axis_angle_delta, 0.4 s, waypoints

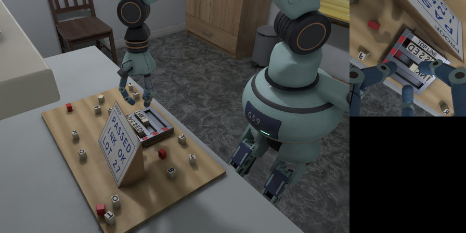R 413 -179 951, 7 12 -99, 10 -99 -11, 35, tips 0 -26 146, 22 13 147, -23 13 146. Base. Camera 723 435 1429, -45 -64 -62, -82 58 0

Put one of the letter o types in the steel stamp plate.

position: 7.4 7.6 3.1; rotation: -0.06 -0.08 1.00 30.5; gripper: 3.5; thumb: 0.0 0.0 0.0; index: 0.0 0.0 0.0; middle: 0.0 0.0 0.0
base: 0.0 0.0 0.0
